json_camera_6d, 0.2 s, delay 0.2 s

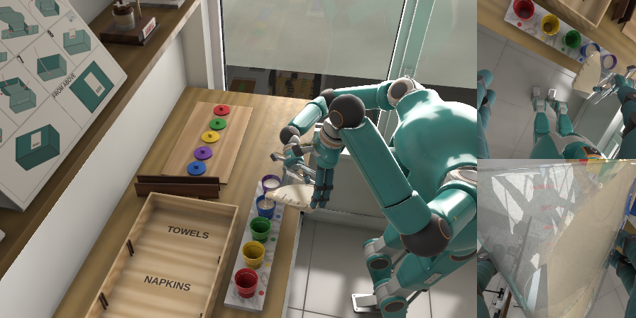R 187 100 1422, 2 77 -63, -44 57 69, 109, tips 0 -63 146, 12 64 147, -12 60 147. L 172 43 1072, -19 58 79, -20 -81 55, 126, tips 0 75 145, 12 -74 147, -12 -74 147. Base. Camera 1170, -3 -74 -67
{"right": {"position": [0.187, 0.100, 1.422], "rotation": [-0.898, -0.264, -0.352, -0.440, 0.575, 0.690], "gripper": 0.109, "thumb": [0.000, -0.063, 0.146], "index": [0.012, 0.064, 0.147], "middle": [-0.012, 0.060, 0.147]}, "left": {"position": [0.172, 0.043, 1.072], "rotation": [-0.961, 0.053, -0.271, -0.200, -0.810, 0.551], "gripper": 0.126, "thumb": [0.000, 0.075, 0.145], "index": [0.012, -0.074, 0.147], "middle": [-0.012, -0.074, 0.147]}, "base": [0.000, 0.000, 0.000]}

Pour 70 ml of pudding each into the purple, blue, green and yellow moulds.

{"right": {"position": [0.187, 0.099, 1.422], "rotation": [-0.898, -0.264, -0.352, -0.439, 0.576, 0.690], "gripper": 0.094, "thumb": [0.000, -0.040, 0.147], "index": [0.012, 0.040, 0.150], "middle": [-0.012, 0.035, 0.149]}, "left": {"position": [0.173, 0.042, 1.072], "rotation": [-0.961, 0.053, -0.271, -0.200, -0.810, 0.551], "gripper": 0.126, "thumb": [0.000, 0.075, 0.145], "index": [0.012, -0.074, 0.147], "middle": [-0.012, -0.074, 0.147]}, "base": [0.000, 0.000, 0.000]}
